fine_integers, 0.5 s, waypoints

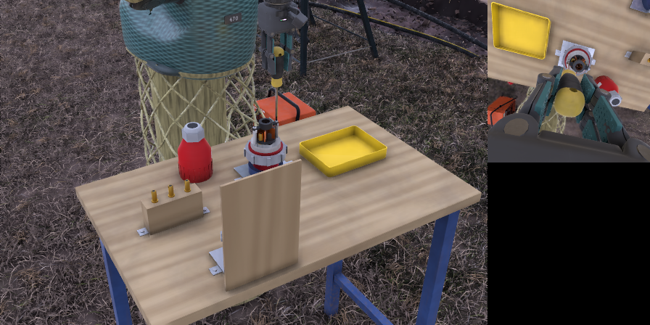R 617 -137 316, -2 0 -100, -12 -99 0, 31. Base. Camera 1723 -943 913, -71 45 -54, 55 84 -2
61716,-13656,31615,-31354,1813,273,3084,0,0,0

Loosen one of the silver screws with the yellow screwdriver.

61601,-13864,31251,-29136,-11484,-36,2154,28,0,-3
